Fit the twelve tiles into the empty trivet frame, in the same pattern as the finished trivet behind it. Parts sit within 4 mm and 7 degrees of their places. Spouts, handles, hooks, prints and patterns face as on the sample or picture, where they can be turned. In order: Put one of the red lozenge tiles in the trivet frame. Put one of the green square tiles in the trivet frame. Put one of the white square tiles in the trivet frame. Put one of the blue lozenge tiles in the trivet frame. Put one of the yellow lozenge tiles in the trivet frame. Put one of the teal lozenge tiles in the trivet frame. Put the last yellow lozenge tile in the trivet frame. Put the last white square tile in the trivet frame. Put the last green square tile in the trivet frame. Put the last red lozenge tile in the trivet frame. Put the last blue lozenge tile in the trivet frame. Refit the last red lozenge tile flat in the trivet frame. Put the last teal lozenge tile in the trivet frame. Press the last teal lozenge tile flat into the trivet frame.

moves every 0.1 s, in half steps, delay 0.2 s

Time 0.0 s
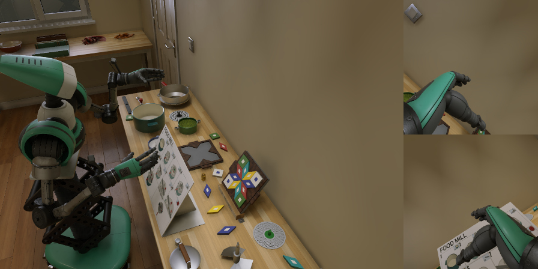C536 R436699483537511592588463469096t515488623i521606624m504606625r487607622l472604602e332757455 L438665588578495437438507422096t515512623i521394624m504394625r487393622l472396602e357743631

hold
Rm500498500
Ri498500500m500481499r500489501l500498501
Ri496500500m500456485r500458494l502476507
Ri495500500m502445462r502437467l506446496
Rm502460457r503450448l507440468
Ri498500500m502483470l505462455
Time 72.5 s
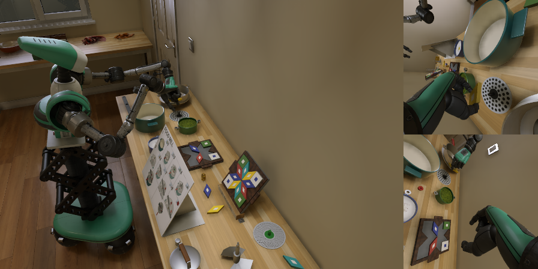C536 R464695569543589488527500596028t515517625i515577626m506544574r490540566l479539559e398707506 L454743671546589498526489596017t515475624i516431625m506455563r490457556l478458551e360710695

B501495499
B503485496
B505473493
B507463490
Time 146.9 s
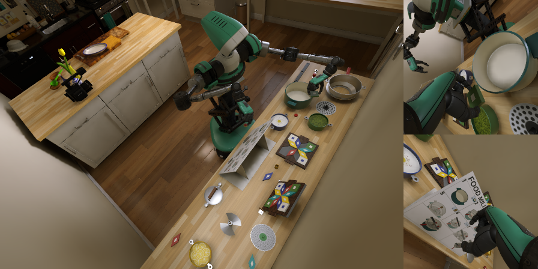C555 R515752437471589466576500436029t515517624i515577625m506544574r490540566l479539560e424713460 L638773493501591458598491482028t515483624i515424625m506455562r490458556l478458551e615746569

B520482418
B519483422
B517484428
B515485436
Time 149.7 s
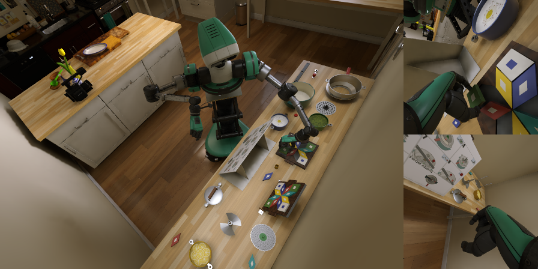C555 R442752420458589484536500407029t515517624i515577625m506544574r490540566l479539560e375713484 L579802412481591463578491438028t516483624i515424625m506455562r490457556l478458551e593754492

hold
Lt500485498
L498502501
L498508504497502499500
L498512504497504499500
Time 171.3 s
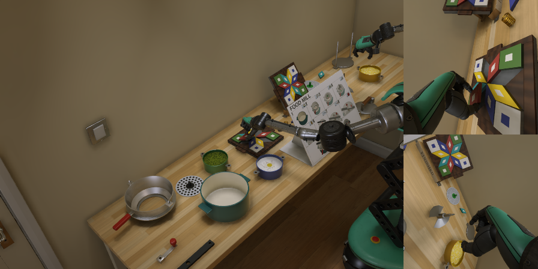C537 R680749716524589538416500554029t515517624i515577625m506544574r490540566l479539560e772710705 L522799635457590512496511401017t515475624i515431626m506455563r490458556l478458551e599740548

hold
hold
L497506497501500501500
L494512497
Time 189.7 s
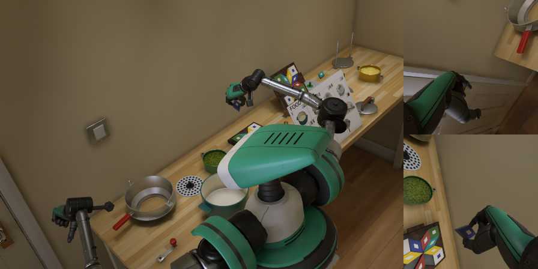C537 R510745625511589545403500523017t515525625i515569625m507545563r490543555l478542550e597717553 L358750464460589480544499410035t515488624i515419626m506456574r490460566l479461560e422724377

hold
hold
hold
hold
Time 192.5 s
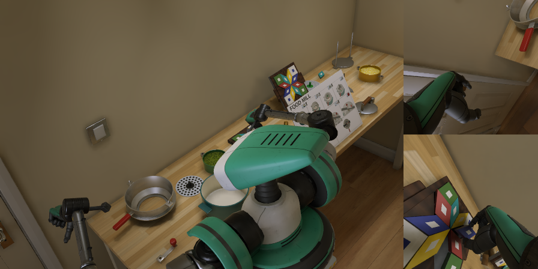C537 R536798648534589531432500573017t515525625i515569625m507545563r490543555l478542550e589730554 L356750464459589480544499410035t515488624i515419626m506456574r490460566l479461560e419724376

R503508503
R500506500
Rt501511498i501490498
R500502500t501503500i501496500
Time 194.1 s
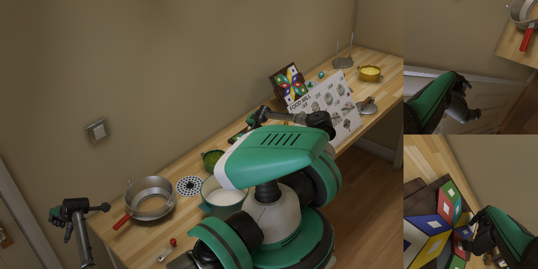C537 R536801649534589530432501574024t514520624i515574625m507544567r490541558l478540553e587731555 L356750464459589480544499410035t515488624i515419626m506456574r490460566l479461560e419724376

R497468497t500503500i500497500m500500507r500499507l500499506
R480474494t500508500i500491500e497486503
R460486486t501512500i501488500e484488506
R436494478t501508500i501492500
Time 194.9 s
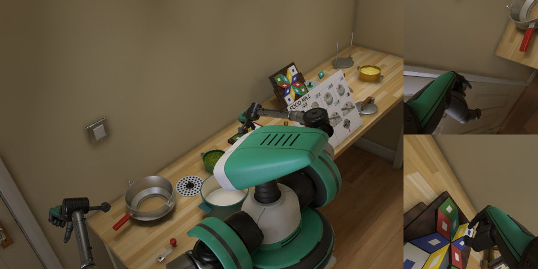C537 R524795645534589530432501573007t515531624i516563625m507543574r490540566l478539559e583729556 L356750464459589480544499410035t515488624i515419626m506456574r490460566l479461560e419724376

R458512484t500501500i500498500
R479518492t500506498i501493498m500500499r500500498l500500499
R493524498t499500500i500499500m499500500r500500499l500499500
R500526500t500505499i500496499m500500499r500500499l500500499
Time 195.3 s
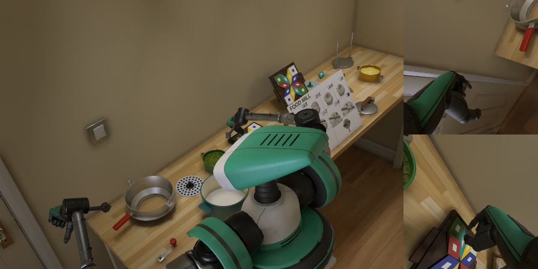C537 R512796640534589530432501574005t515532624i516561625m507543574r490540566l479539559e576730557 L356750464460589480544499410035t515488624i515419626m506456574r490460566l479461560e419724376

R500520500t501508498i501493497m500500497r500500497l500500498
R501510499t500498500i500501500m500500501r500500501l500500501
R504504496t499496502i499506502
R506500495t499495502r500500502
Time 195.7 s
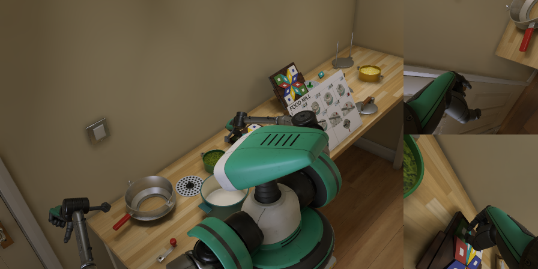C537 R511801640534589530432501574000t516537623i517554624m506544573r490540564l479539558e574732557 L356750464459589480544499410035t515488624i515419626m506456574r490460566l479461560e419724376

R506500495
Ri499503501e503490500
R506502497i499503500
R506502497
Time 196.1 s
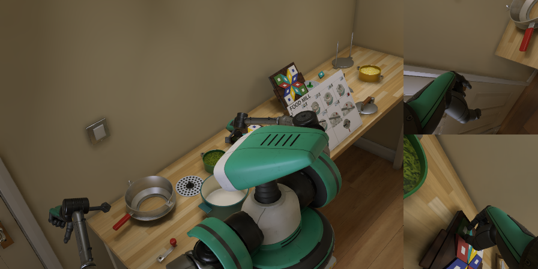C537 R511801639534589530432501574003t515534624i516559625m506544575r490540566l479539560e576732557 L356750463459589480544500410035t515488624i515419626m506456574r490460566l479461560e419724376

R507502496
hold
R504500499t500497501
R500494500i500499500
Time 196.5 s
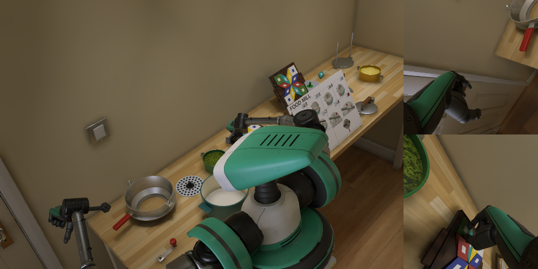C537 R512801638534589530432501573003t515535624i515562625m506544575r490540566l479539560e576731557 L356750464460589480544499410035t515488624i515419626m506456574r490460566l479461560e419724376

R501490499t500495501
R509490492i500499500
R515494484i500499500
R513502485t501495501
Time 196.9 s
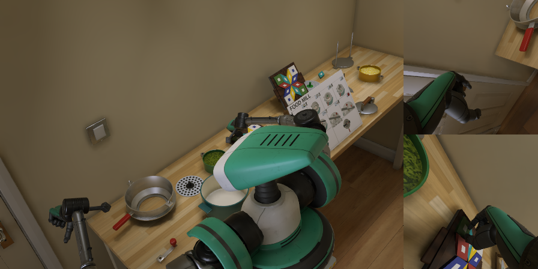C537 R512801638534589530432501574003t515535624i515561625m506544575r490540566l479539560e577730557 L356750464460589480544499410035t515488624i515419626m506456574r490460566l479461560e419724376

R509508492
R504512496t502490503
R504512499t501488503
R504512499t502486503
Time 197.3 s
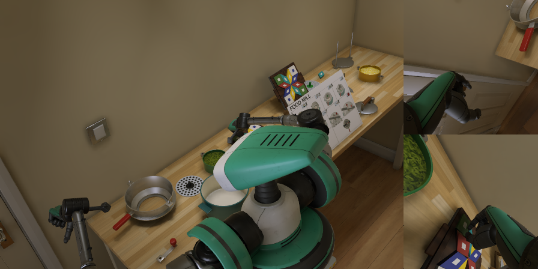C537 R514800636534589531432501573000t515540622i515560625m506544575r490540566l479539560e580730557 L356750463460589480544499410035t515488624i515419626m506456574r490460566l479461560e419724376

R507512499t502485504
R506512497t502483504
Rt503482504
R506504500t503481504
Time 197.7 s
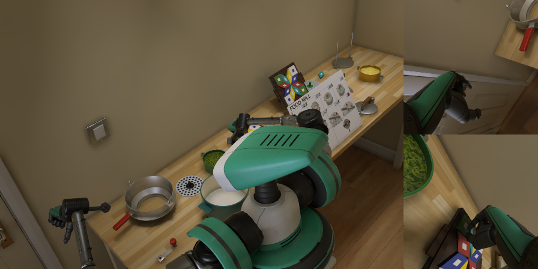C537 R513800636534589531432501573000t514540622i515560625m506544575r490540566l479539560e580730557 L356750463460589480544499410035t515488624i515419626m506456574r490460566l479461560e419724376

R504494502t504480504
R503482503t504479504
R501472501t502481503
R501464501
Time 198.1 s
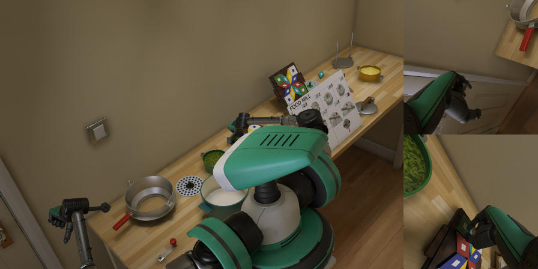C537 R513799637534589530432501573001t516536624i515560625m506544575r490540566l479539560e579730557 L356750464460589480544499410035t515488624i515419626m506456574r490460566l479461560e419724376

R500466503t499489501
R497474503t498503499
Rt498512498
Rt498514498
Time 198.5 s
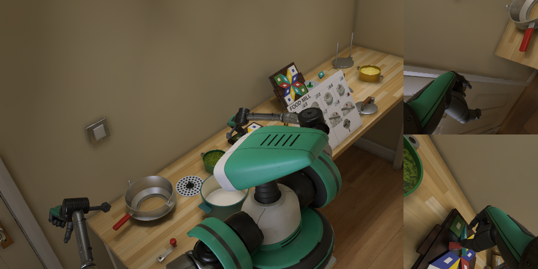C537 R513793637534589530432501574019t517518627i515560625m506544575r490540566l479539560e580728557 L356750464459589480544499410035t515488624i515419626m506456574r490460566l479461560e419724376

hold
Rt500501499i500504500
R501500499497498500500t500494499i499508500
R503500497496494498500
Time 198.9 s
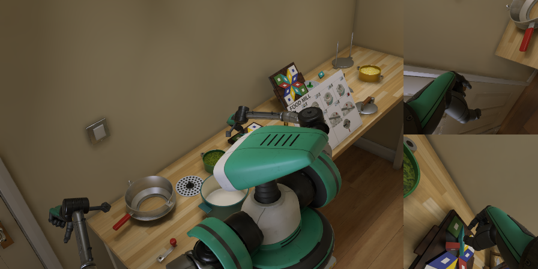C537 R513792637534589530432501574006t515531625i515560625m506544575r490540566l479539560e580728557 L356750464459589480544499410035t515488624i515419626m506456574r490460566l479461560e419724376

R507498496492490497500
R509498495486486494500
R510500493483482491500
R510502491481478488500
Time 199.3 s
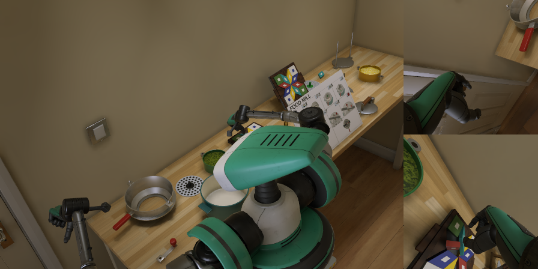C537 R513792637534589529430504571015t515526624i515568625m506544575r490540566l479539560e580728557 L356750464460589480544499410035t515488624i515419626m506456574r490460566l479461560e419724376

R512502489479476486500
R513502491479474486500
R510504491481476488500
R509506492485480489500
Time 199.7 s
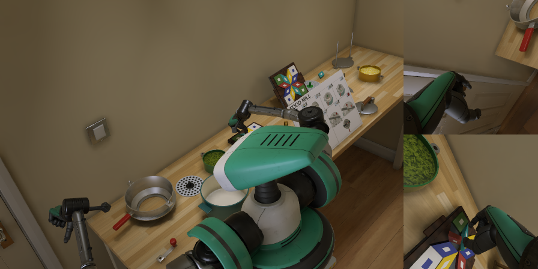C537 R516792635538590522421519558015t515526624i515568625m506544575r490540566l479539560e579727557 L356750464459589480544499410035t515488624i515419626m506456574r490460566l479461560e419724376

R506506495489486491500
R503506497493490493500
R500502497496494496500
hold
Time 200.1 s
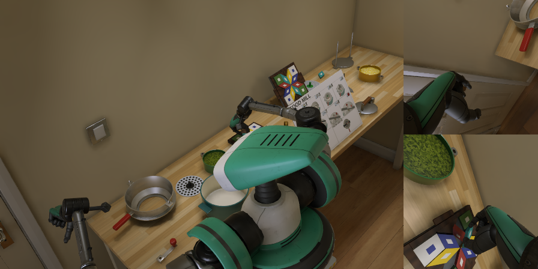C537 R518793633542589518416531544015t515526624i515568625m506544575r490540566l479539560e577728557 L356750464459589480544499410035t515488624i515419626m506456574r490460566l479461560e419724376

hold
R500500500
R500502500
R504508499
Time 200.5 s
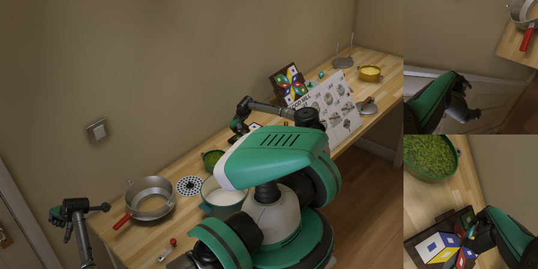C537 R518794633543589517415533541015t515526624i515568625m506544575r490540566l479539560e576728557 L356750464459589480544499410035t515488624i515419626m506456574r490460566l479461560e419724376

R509514498499500499500t500501501i500499500
R510518496t501504500i501495499m500500499l500500499
R507518496t500502500i500498500l501500500e503498500
R506518497t500503499i500497499
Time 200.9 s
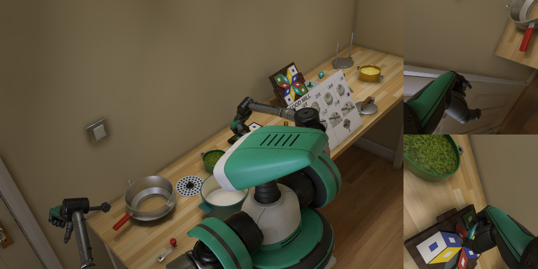C537 R519796633544588517415534541015t515526624i515567625m506544575r490540566l479539560e576728557 L356750464460589480544499410035t515488624i515419626m506456574r490460566l479461560e419724376

R504514499t500499500i500501500
R504510499t500504499i500497499r500500499l500500499
R503506497t500499501i500501501m500500501r500501500l499500500
R501504499t500503500i500497500m499500500
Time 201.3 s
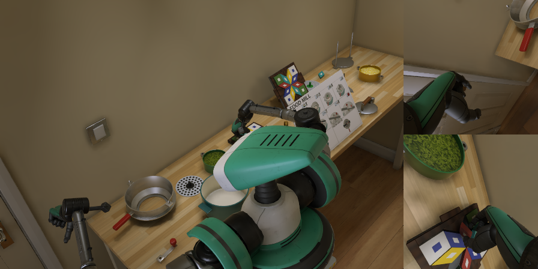C537 R520799632544588517415534541011t515529624i515565625m506544574r490540566l479539560e576729557 L356750464459589480544499410035t515488624i515419626m506456574r490460566l479461560e419725376

Rt501508498i501492498m500500497r500501498l500501498
Rt500499500i500501500m500500501r500499500l501500500
Rt499500501i499501501m500500501r500499501
Rt499500501i499504501
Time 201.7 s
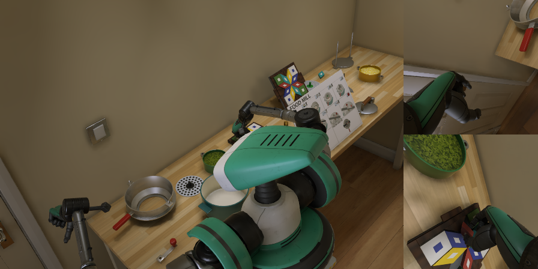C537 R520800632544588517415534541003t516534623i516560624m506543572r490541565l478539558e577729557 L356750464459589480544499410035t515488624i515419626m506456574r490460566l479461560e419725376

Rt500503500
Rt500505500
Rt500505500i500501500
hold
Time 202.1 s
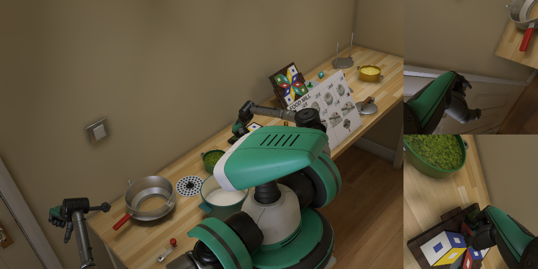C537 R520800632544588517415534541005t515534624i515564625m506543574r490540566l479539559e577729557 L356750464459589480544499410035t515488624i515419626m506456574r490460566l479461560e419725376

Rt500504500
Rt500504500
Rt500504500
Rt500501499i500498499
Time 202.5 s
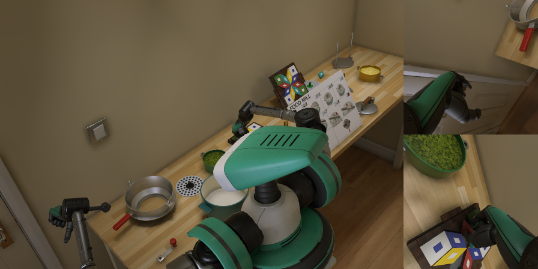C537 R520800632544588517415534541001t515538624i515565625m506543574r490540566l479539559e577729557 L356750464459589480544499410035t515488624i515419626m506456574r490460566l479461560e419725376

Rt501506497i501492498m500500499r500501498l500500499
Rt501511496i501487497m500500497r500500497l500500497
R500498500t501513495i502487496r500500497
R497494497m500500497r500500497l501500497
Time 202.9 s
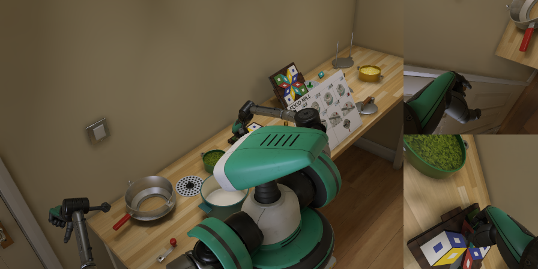C537 R520800632544588517415534541000t515540624i516563625m506544574r490540565l479539559e577729557 L356750464459589480544499410035t515488624i515419626m506456574r490460566l479461560e419725376

R494490497t501513495m500500497r500500497
R492490494m500500497r500500497l501501498
R490490493m500500497r500500497l500500498
R490492493
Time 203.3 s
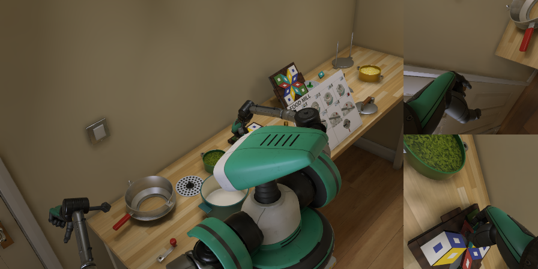C537 R519799632544588517415534541000t515541624i516563625m506544569r491540561l479539555e577729557 L356750464459589480544499410035t515488624i515419626m506456574r490460566l479461560e419725376

R490494493m500500497r500501497l500500498
R489494491
R489494491m500500497
R489488491r499501499l500501499
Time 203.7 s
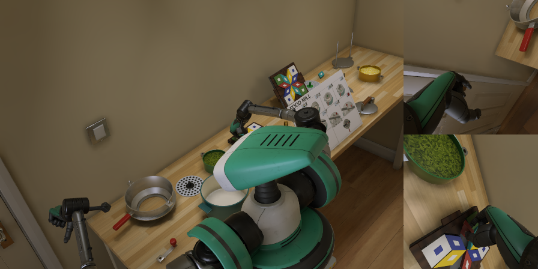C537 R517798630544588517415534541000t515541624i516563625m506544566r491540558l479539553e577728557 L356750464459589480544499410035t515488624i515419626m506456574r490460566l479461560e419725376

R489482491
R490472493m500501498r499501499l500501499
R493466493
R496476496
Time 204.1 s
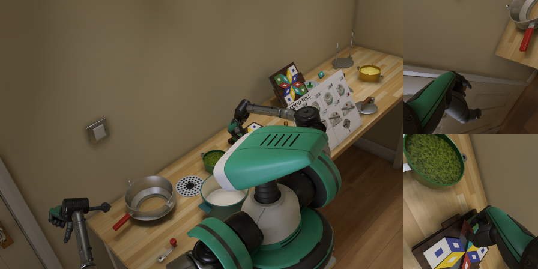C537 R515795628544588517415534541000t515541624i516563625m506544564r490541557l479540552e576727557 L356750464459589480544499410035t515488624i515419626m506456574r490460566l479461560e419725376

R497490497r500502499l500501499
hold
hold
R500500494500504500500
R499500490499510499500
